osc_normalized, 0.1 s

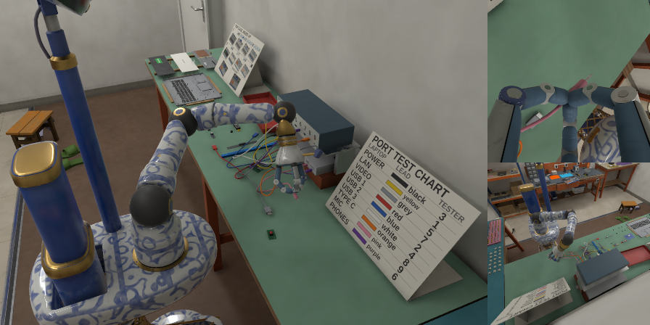R 491 13 931, -9 -53 -84, -92 -28 27, 0, tips 0 -8 133, 6 4 130, -7 6 133. Base. Camera 28 -838 1722, 27 77 -57, 94 -35 -3

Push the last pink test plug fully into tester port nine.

[0.028, 0.072, 0.131, -0.012, -0.004, 0.116, 0.95, 0.000, 0.007, -0.006, -0.006, -0.006, -0.006, 0.006, -0.006, -0.006, 0.000, 0.000, 0.000]
